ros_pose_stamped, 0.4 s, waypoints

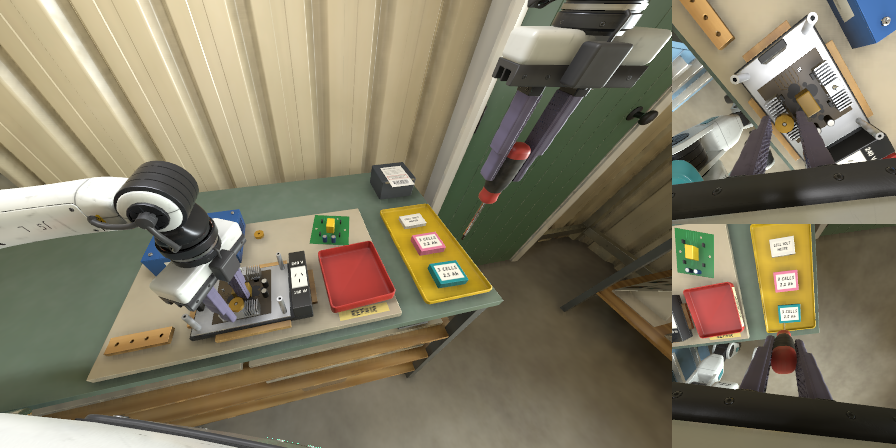R 485 -202 309, 0 0 -100, 8 -100 0, 29. L 317 229 83, 0 0 -100, 99 -13 0, 37. Base. Head 8 45. Camera 151 11 495, 70 10 -71, 14 -99 0
right_pose: {position: {x: 0.4853, y: -0.2022, z: 0.3088}, orientation: {x: 0.999, y: 0.041, z: 0.000, w: 0.001}}
right_gripper: {position: 0.0286}
left_pose: {position: {x: 0.3169, y: 0.2289, z: 0.0835}, orientation: {x: -0.752, y: -0.659, z: 0.001, w: 0.001}}
left_gripper: {position: 0.0367}
base: {forward: 0.0000, left: 0.0000, turn_left: 0.000}
head: {pan: 0.138, tilt: 0.787}

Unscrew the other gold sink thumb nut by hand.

right_pose: {position: {x: 0.4846, y: -0.2016, z: 0.3090}, orientation: {x: 0.999, y: 0.041, z: 0.000, w: 0.001}}
right_gripper: {position: 0.0000}
left_pose: {position: {x: 0.3169, y: 0.2287, z: 0.0831}, orientation: {x: -0.848, y: -0.531, z: 0.000, w: 0.001}}
left_gripper: {position: 0.0371}
base: {forward: 0.0000, left: 0.0000, turn_left: -0.001}
